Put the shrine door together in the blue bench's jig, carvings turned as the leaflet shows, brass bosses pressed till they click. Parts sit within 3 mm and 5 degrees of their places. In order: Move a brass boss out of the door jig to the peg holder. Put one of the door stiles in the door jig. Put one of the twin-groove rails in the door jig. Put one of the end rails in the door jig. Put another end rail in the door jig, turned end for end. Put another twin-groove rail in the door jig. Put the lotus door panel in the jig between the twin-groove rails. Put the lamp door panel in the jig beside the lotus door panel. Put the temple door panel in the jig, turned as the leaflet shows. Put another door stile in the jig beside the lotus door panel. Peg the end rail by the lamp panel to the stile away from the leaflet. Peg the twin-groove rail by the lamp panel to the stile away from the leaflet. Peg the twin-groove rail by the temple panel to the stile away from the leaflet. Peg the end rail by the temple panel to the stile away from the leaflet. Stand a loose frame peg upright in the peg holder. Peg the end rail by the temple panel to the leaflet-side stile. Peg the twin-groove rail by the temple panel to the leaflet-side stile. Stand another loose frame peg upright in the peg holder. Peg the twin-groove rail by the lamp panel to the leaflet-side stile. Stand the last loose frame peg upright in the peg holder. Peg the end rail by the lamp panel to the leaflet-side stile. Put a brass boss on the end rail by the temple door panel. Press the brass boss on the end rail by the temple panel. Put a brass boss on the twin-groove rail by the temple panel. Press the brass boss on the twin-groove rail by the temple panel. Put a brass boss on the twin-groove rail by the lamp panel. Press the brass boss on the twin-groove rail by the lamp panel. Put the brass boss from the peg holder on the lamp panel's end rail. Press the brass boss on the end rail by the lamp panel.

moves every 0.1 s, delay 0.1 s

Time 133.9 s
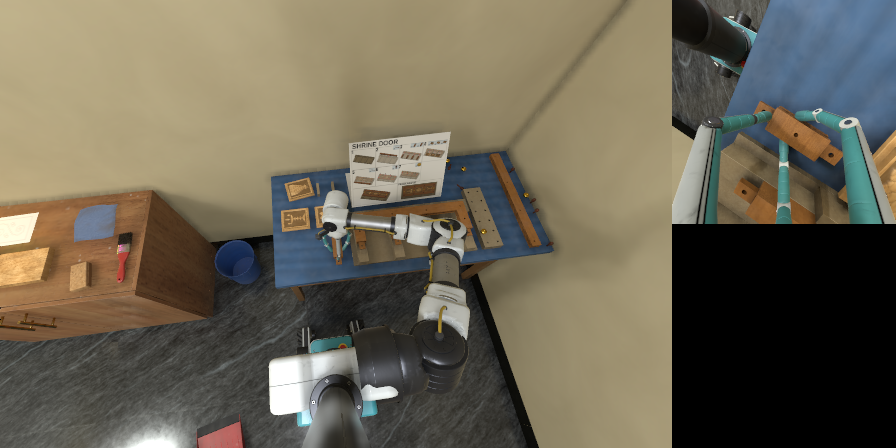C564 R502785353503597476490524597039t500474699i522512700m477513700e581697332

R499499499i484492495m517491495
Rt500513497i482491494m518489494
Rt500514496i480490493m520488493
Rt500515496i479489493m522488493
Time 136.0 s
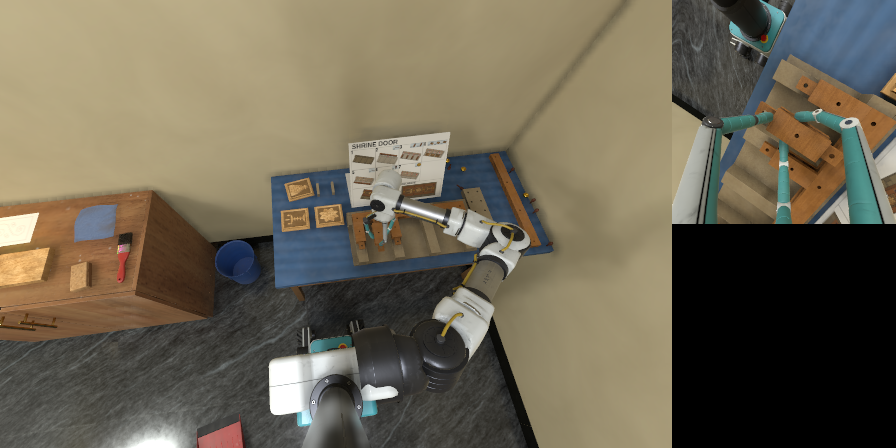C564 R546764360503597476488524596038t500475698i522513699m477513699e611679320

R565499509
R566499509500499499500
R566498509
R566499509
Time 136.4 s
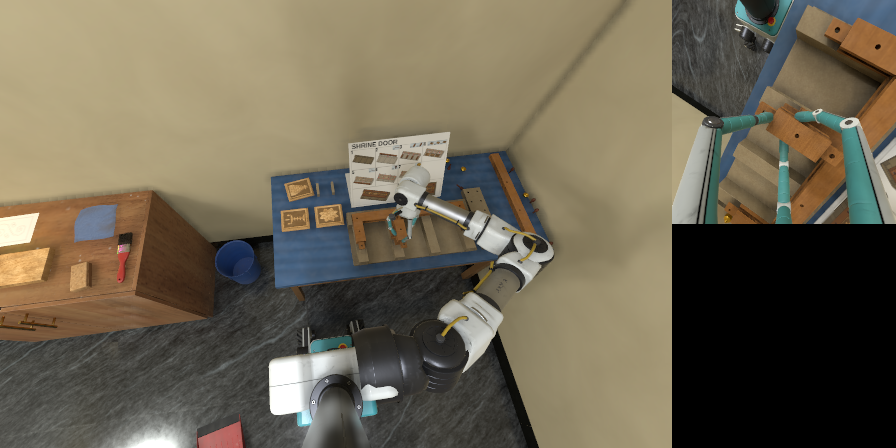C564 R571764365503597476488524596038t500475698i522513699m477513699e622675309

R565500509e516489481
R561503507e513491484
R554506506e509493489
R540512502e506498491
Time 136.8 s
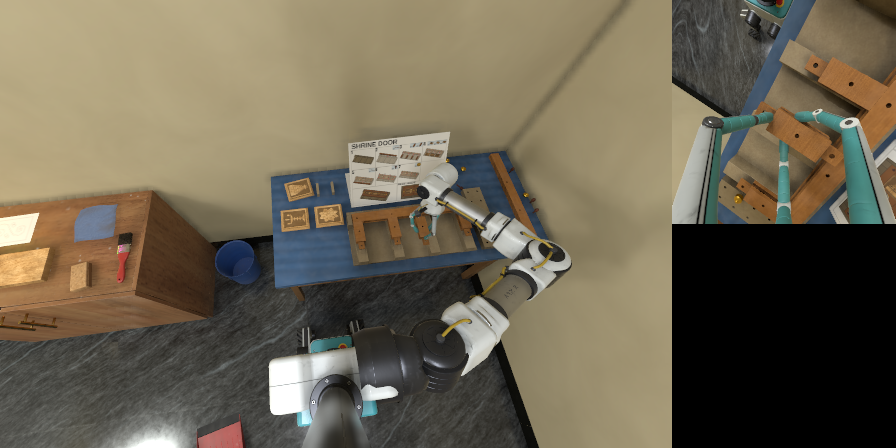C564 R592766368503597476487525596038t500475698i522513699m477513699e626672304

R526514499e503503494
R513512497e501504497
hold
hold
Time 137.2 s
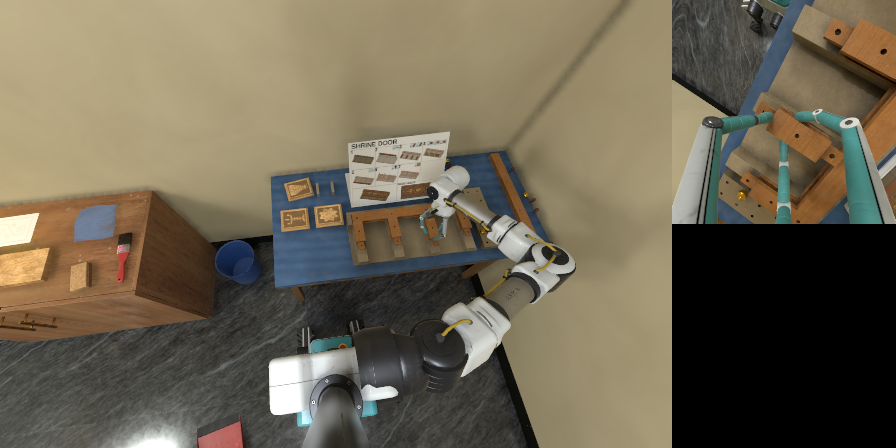C564 R599770368503597476488524596038t500475698i522513699m477513699e627672302

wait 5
Rt500513497i478490493m523490493
R499498499500499501500
hold
hold
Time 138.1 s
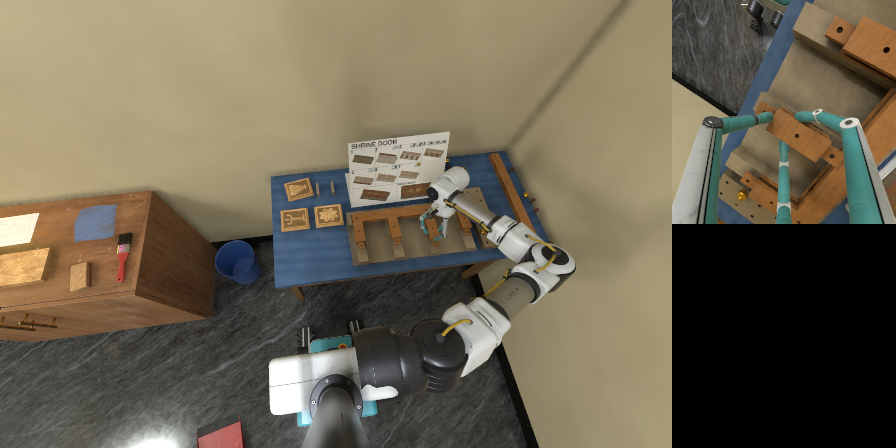C564 R599770368503597476487524596037t500476699i522513699m478513699e627672302

Rt500508498i484494495m517494495
hold
R499500499i483494495m518493495
R499504498501500499500t500510498i480492494m520491494
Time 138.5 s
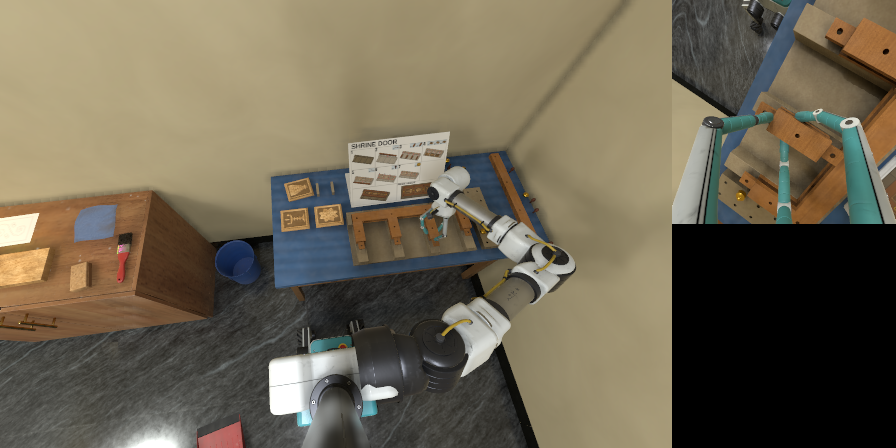C564 R599770368503597476487524596038t500476699i522513699m478514699e627672302

R499507498t500512497i478491493m522490493
R499508498t500513496i477491492m523490492
R499506499
Rt500511497i479492493m521491493
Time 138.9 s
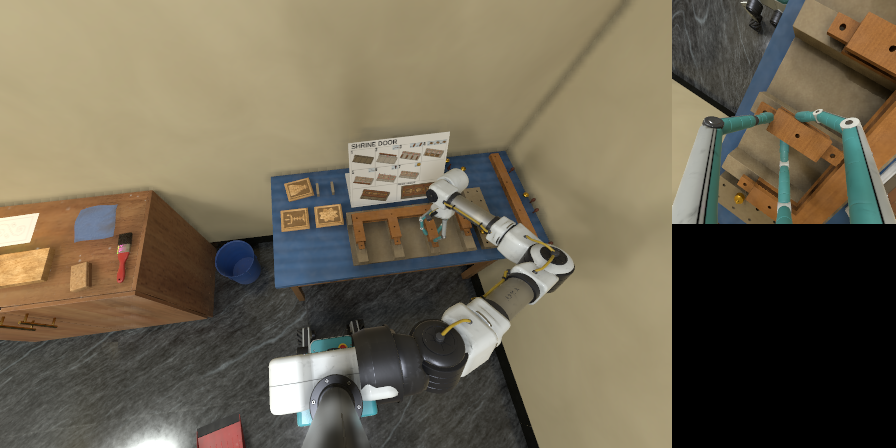C564 R599773368504597476487524596038t500476698i522514699m478514699e627673302

R499500500t500512497i477490492m523489492
R499499502
R498499504
R498498505
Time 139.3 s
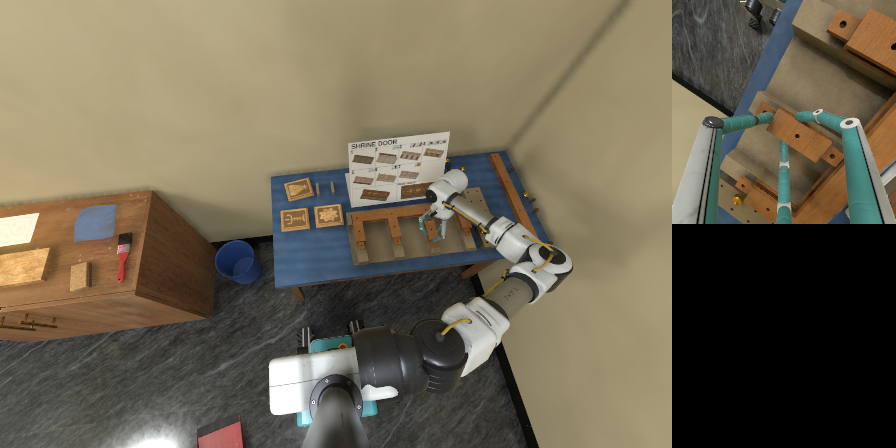C564 R599774369504597477487524596038t500476698i522514699m477513699e626674303

R498498504
hold
hold
hold
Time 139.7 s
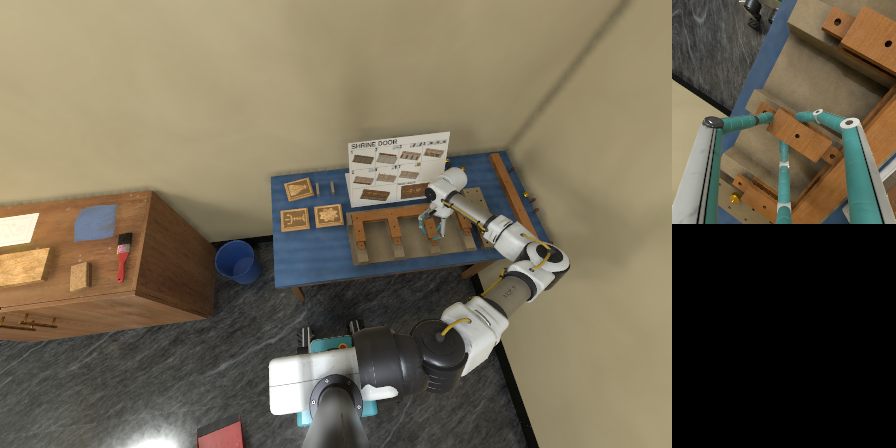C564 R599773370504597477487524596038t500476698i522514699m477514699e626674304

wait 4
R499499502i477491492m524490492
R498499506
R497498511
R497498514
R497498515
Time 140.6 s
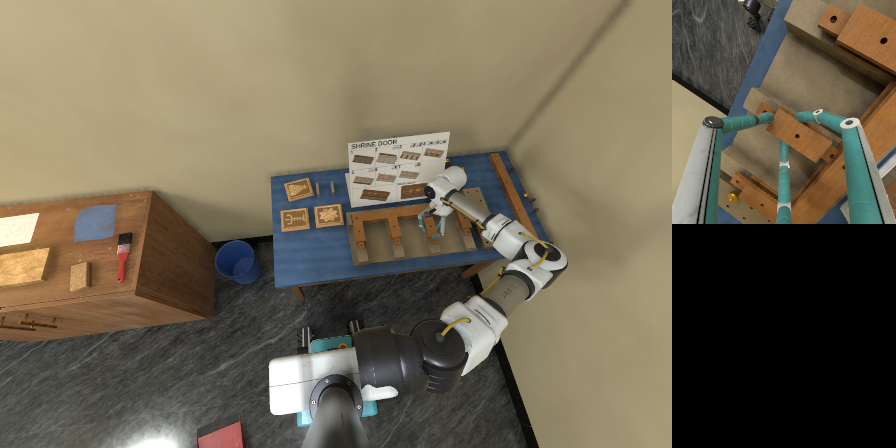C564 R598773372504597476487524596038t500476698i521514699m477514699e624675306

R497499513
R498499508501500499500
R499498504
hold
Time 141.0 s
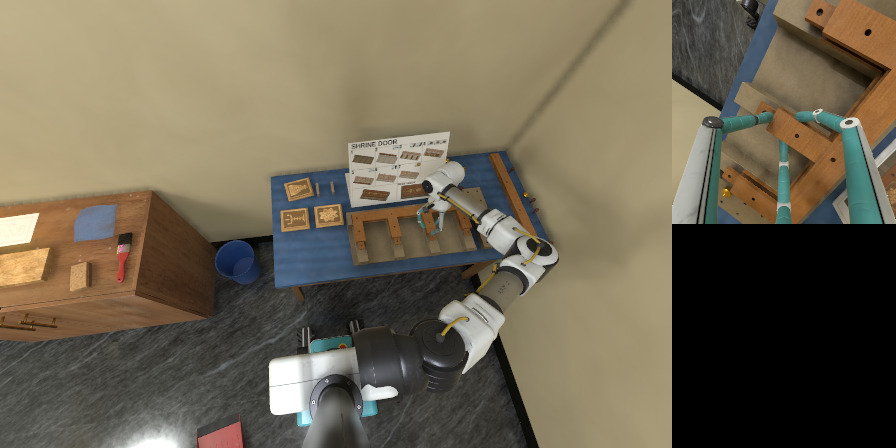C564 R598774376504597476487524596038t500475698i522512699m478513699e622676309

hold
R498498503t500506499i488496497m512496497
R498498504501500500500t500501500i500501500m500501500
R498497505t500499500i501501500m499501500
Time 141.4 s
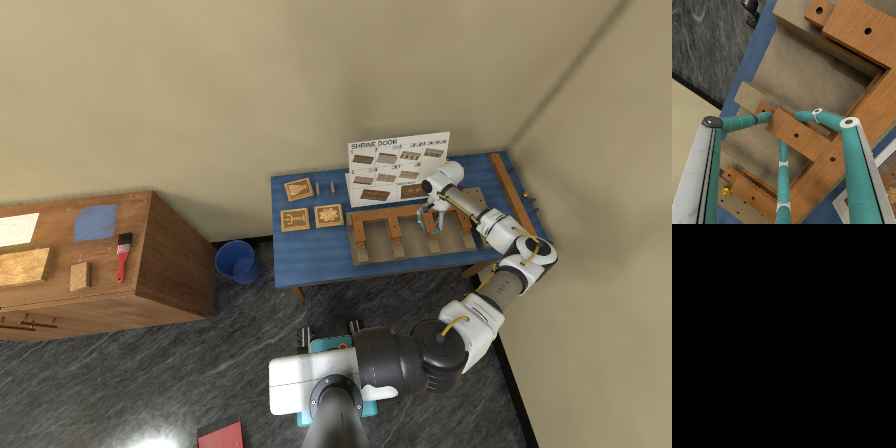C564 R598774377504597476487524596038t500474699i522512699m477512699e621676310

R498497505t500501500m500501500
Rt500502499m500501500
Rt500503499i501502500m500502500
Rt500497499i507505500m494506500
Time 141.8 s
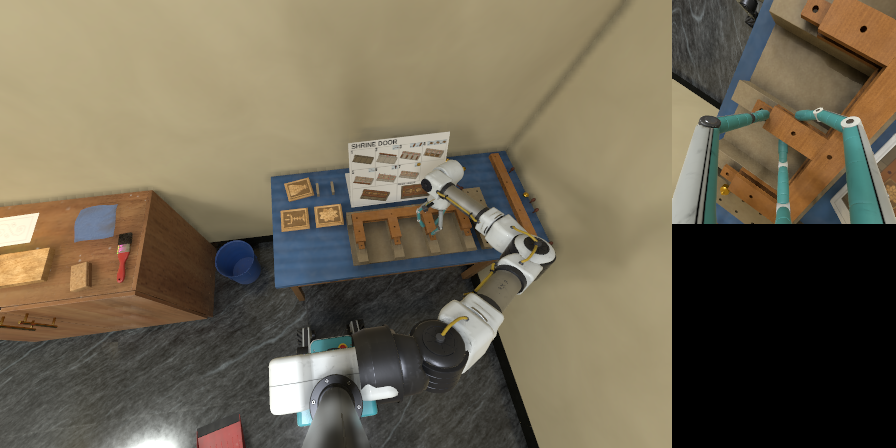C564 R598774378504597476487524596045t500468700i524512699m475513699e621676310

Rt500496499i509507500m492507500
Rt500496500i506504501m494504500
Rt500497500i502501500m498501500
Rt500499500m500499500
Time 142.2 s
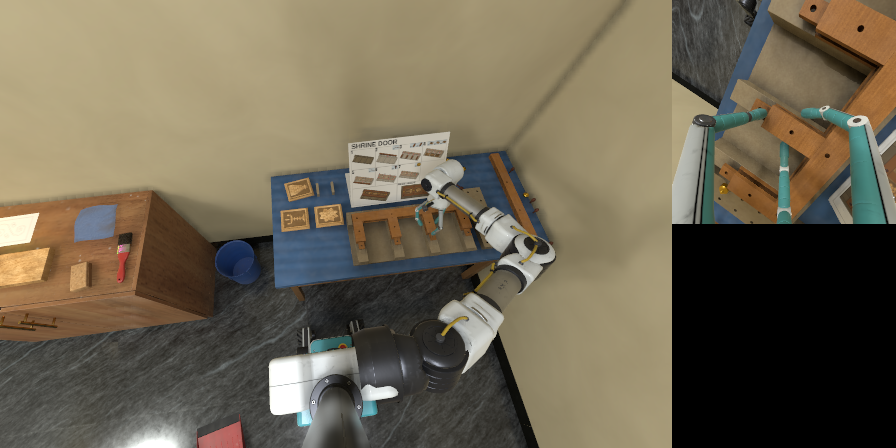C564 R598773378504597477487523596061t500462699i532518699m468519699e621676310

R499497498t500501500
R500489497
R498480496t500497500i503502500m497502500
R489475493501502499500t500491500i508505500m492505500
R476475489502504499500t500486500i512507500m487507500
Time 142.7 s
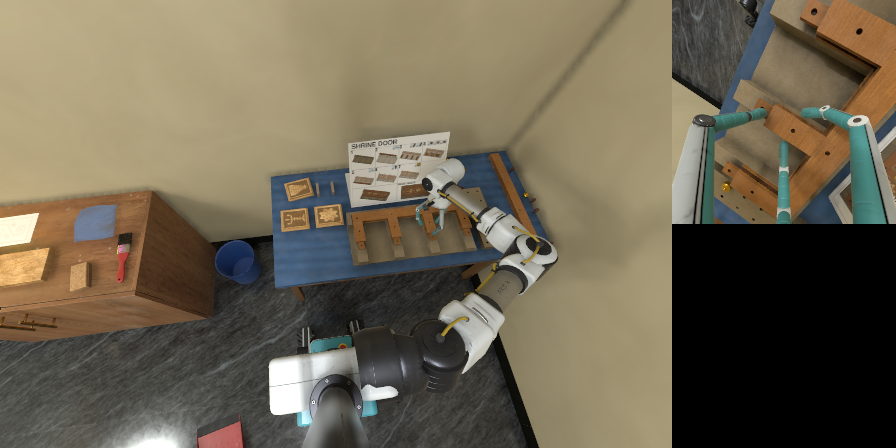C564 R598770377504597477487523596064t500461699i533519699m467519699e622674309

R458482485504506498500t500484500i515508500m485508500
R444489483505508497500t500483500i515509500m485509500e500498501
R433496487505509497500t500483500i515509500m485509500
R428498495505510497500t500486500i512507500m488507500
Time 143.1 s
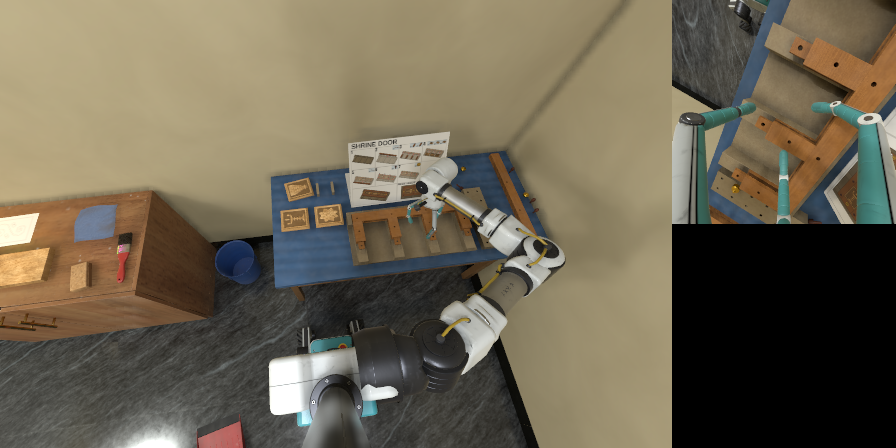C564 R583764373506598481495519598107t500439699i552530699m448530700e622673309

R428498505505510497500
R429499512506510498500t500497500
R430499517506510498500
R431499520506509498500e460512534
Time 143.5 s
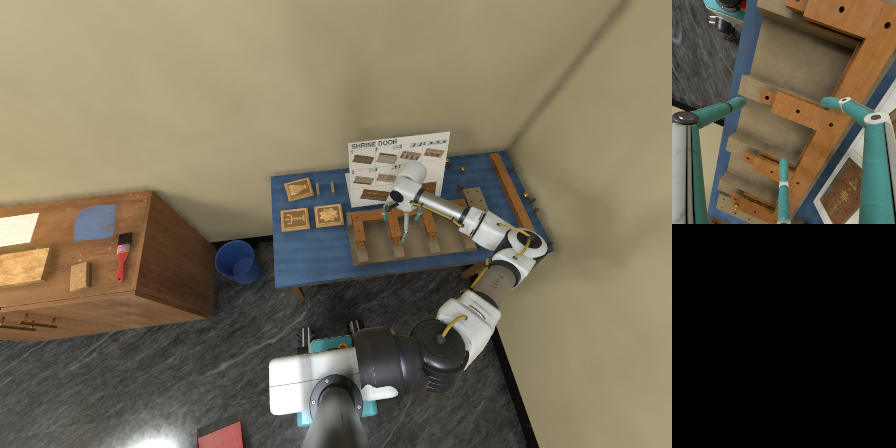C564 R560764375507599487507512599129t500429699i561535699m439535700e613678318

R431498521506509497500e455510535
R432498522506509497500e452509534
R432498521506509497500
R432498522506509497500
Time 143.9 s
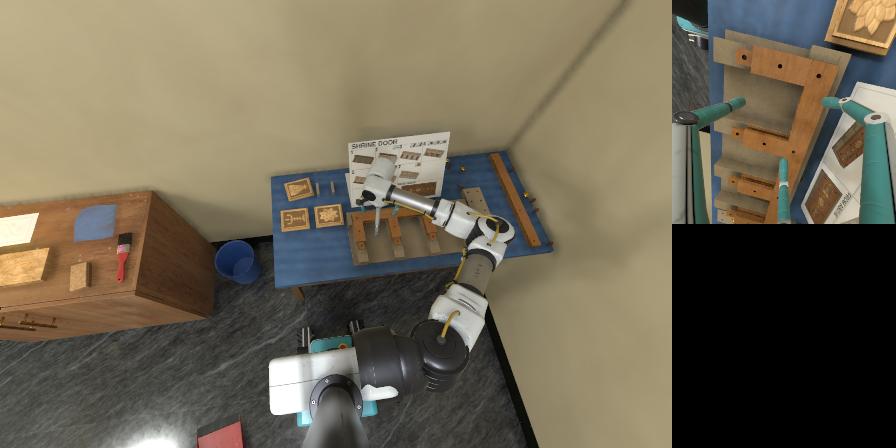C564 R537764383510599492518506598129t500429699i561535699m439535700e596682330

R432499521506509497500
R432501521506510497500
R437506520506510497500
R445512518506509497500e445507514
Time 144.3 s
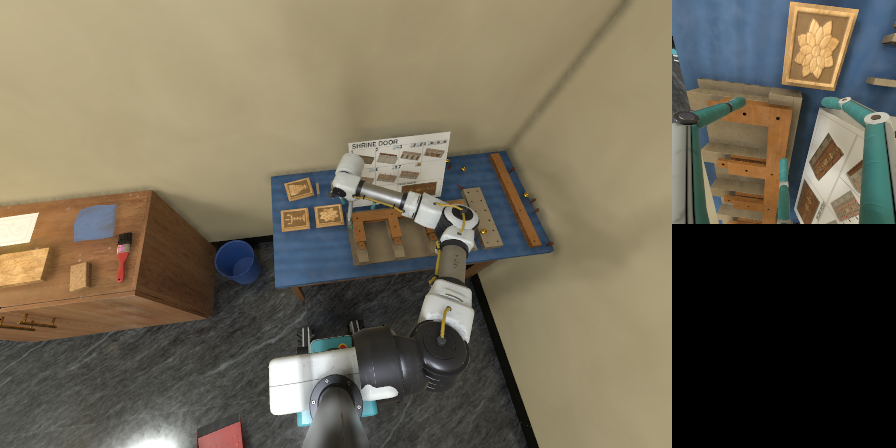C564 R517764390512599497528500596129t500429699i561535699m439535700e581684337

R462518512505507498500e460507508
R478520507504505499500
R491516503
R497508501502501500500
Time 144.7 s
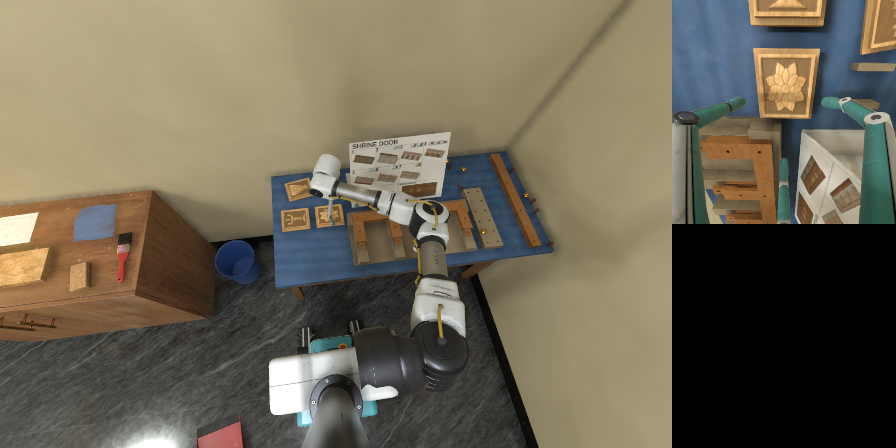C564 R503771396515599501537494593129t500429699i561535699m439535700e565688341

hold
hold
hold
hold
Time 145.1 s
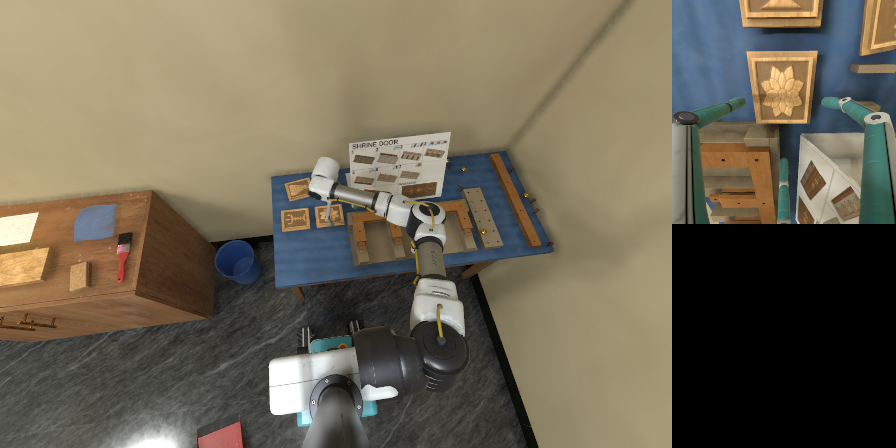C564 R502772396515599502538492592129t500429699i561535699m439535700e565688340

hold
R499504498
R499510497500499500500
R499515497
R499515498
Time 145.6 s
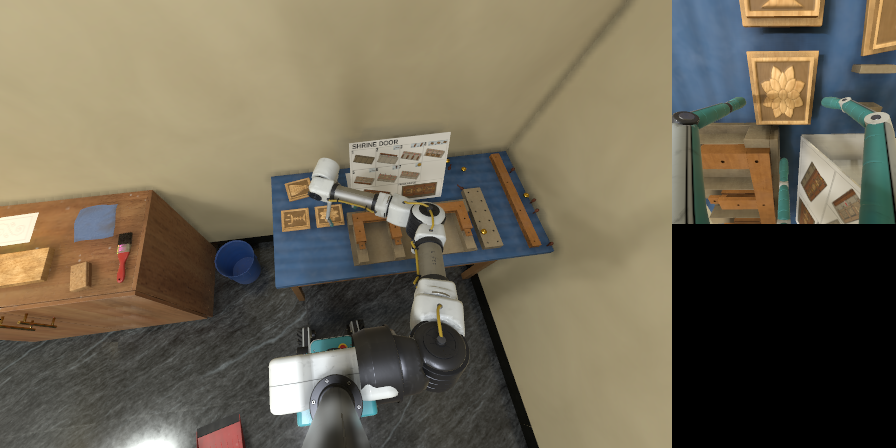C564 R502774396515599502537493593129t500429699i561535699m439535700e564689340

R499514498
R499513498
hold
R499503499
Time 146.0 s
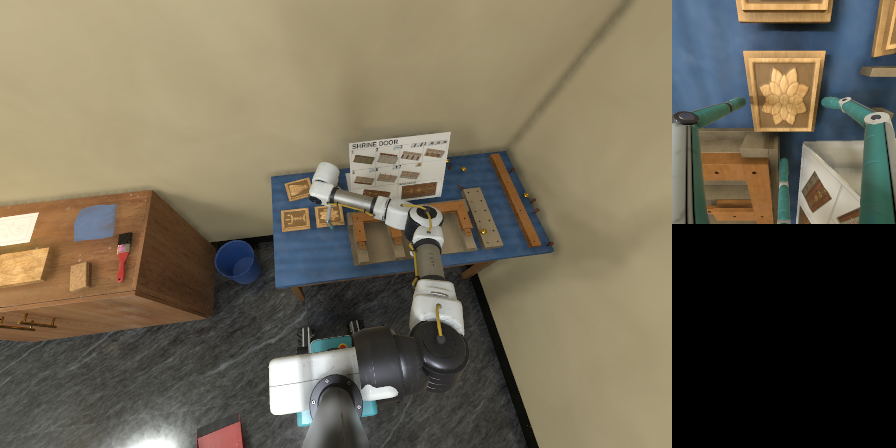C564 R502780395515599502537493593129t500429699i561535699m439535700e563692339

hold
Rt500504500i497499500m502499500
R499499499t500509500i492496500m507496500
Rt500513500i489494500m510494500
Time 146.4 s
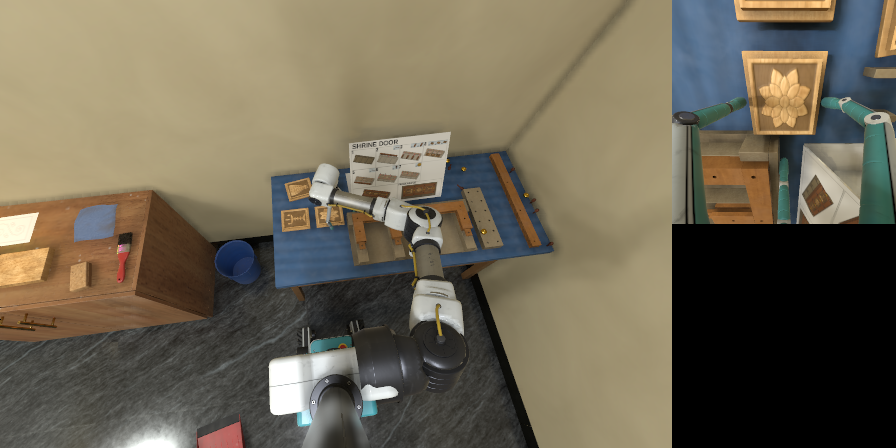C564 R502780395515599502537493593121t500433699i558534699m441534700e563692339

Rt500513500i489494500m510494500
Rt500500501i501500500m510494500
Rm510494500
Rt500498500m510494500
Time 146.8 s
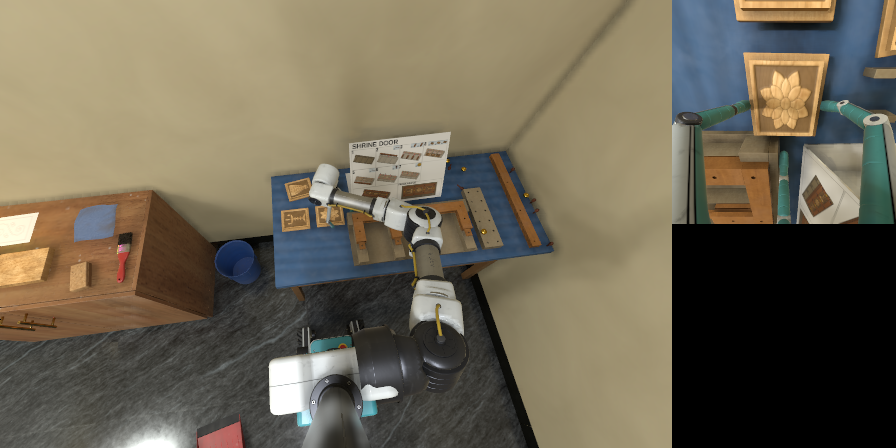C564 R502780395515599502537493593108t500436700i556535699m455526700e563692339

Rt500499500m510494500
Rm511494500
Rt500499500m511494500
Rt500505500i493494501m505497499
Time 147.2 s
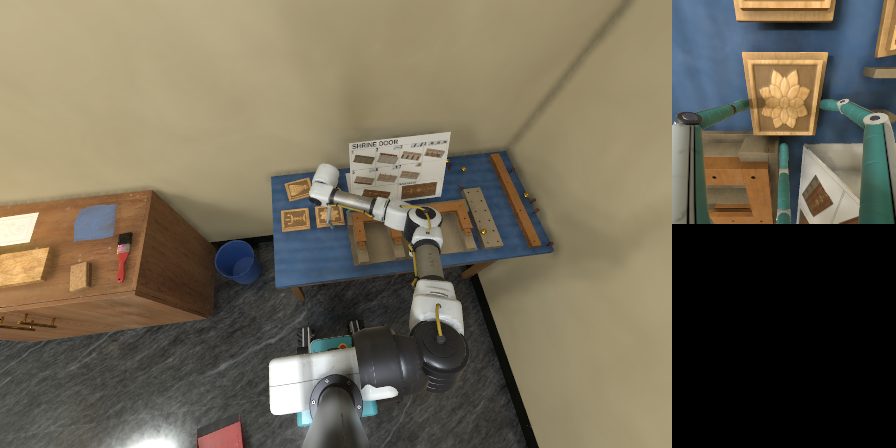C564 R502780395515599502537493593099t500435700i557534699m468518700e563692339

Rt500517500i478486500m515492496
Rt500528498i465479497m526485491
Rt500531497i464475495m526485490
Ri469470495m517490494
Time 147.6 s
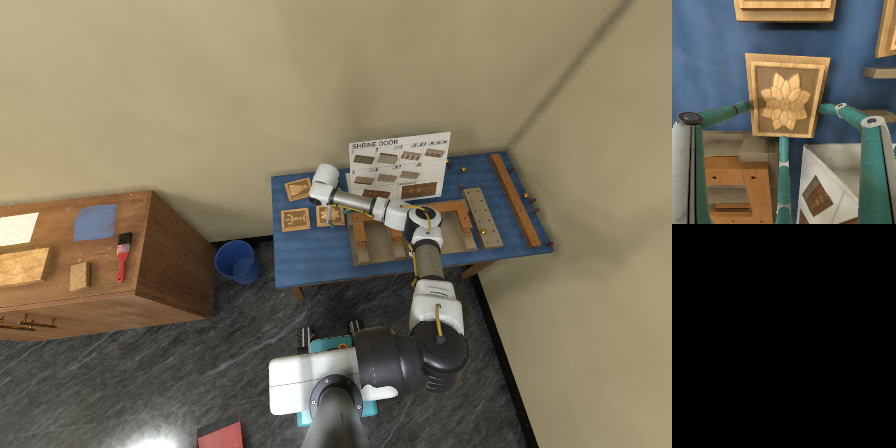C564 R502780395515599502537493593083t500440699i549537700m481511696e563692339

Ri469468495
Rt500527498i469467495
Ri470466495m515491495
hold
Ri470466495
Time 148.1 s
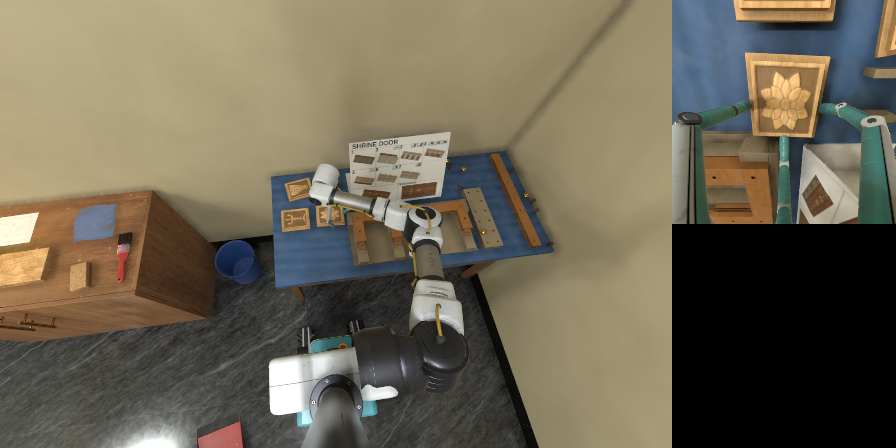C564 R502780395515599502537492593082t500439699i551535700m482511696e563692339

hold
R499493499i471466495m514492495
R499484499
R499472499i471465494
R500462499
